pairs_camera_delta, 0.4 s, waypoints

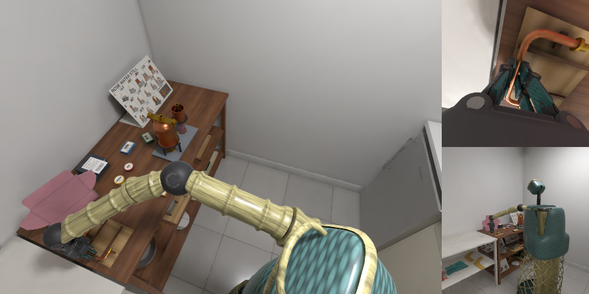R -569 457 985, 2 63 78, 36 -73 58, 11. Base. Camera 1091, -1 -62 -78

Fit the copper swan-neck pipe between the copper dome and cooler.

position x=+3 y=-25 z=-21 rotation rx=-1.3 ry=+0.3 rz=+2.0 grip=-11 | base forward=+0 left=+0 turn_left=+0.0
